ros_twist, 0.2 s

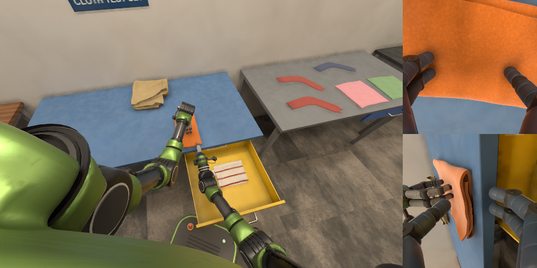R 521 203 822, 75 50 -42, -35 -24 -91, 49, tips 0 -34 145, 12 33 146, -12 33 146. L 659 330 827, 0 0 -100, 82 57 0, 90, tips 0 54 145, 12 -53 147, -12 -53 147. Base. Head 20 55. Camera 101 26 1633, 54 20 -82, 34 -94 0

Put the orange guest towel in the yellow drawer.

right_twist: {linear: {x: 0.000, y: 0.000, z: 0.000}, angular: {x: 0.00, y: 0.00, z: 0.00}}
right_gripper: {position: 0.050}
right_thumb: {thumb_x: 0.000, thumb_y: 0.000, thumb_z: 0.000}
right_index: {index_x: 0.000, index_y: 0.000, index_z: 0.000}
right_middle: {middle_x: 0.000, middle_y: 0.000, middle_z: 0.000}
left_twist: {linear: {x: -0.005, y: -0.040, z: -0.003}, angular: {x: 0.00, y: 0.01, z: 0.04}}
left_gripper: {position: 0.090}
left_thumb: {thumb_x: 0.000, thumb_y: 0.000, thumb_z: 0.000}
left_index: {index_x: 0.000, index_y: 0.000, index_z: 0.000}
left_middle: {middle_x: 0.000, middle_y: 0.000, middle_z: 0.000}
cmd_vel: {linear: {x: 0.000, y: 0.000}, angular: {z: 0.00}}
head: {pan: 0.00, tilt: 0.00}
